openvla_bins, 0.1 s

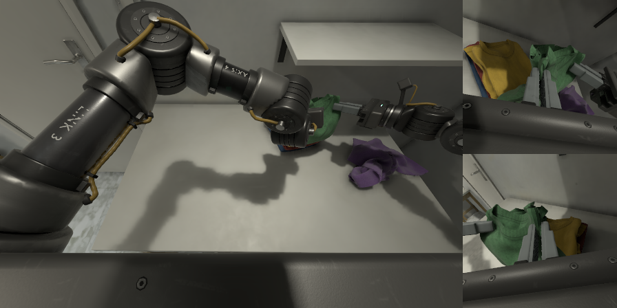R 355 -160 553, -71 -38 60, 70 -48 53, 7. L 238 -133 531, 51 -39 77, 84 4 -54, 5. Base. Head 0 54. Camera 573, 0 -58 -81

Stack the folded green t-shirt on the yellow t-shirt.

127 128 135 129 126 126 17 127 127 136 128 126 129 0 128 128 128 128 128
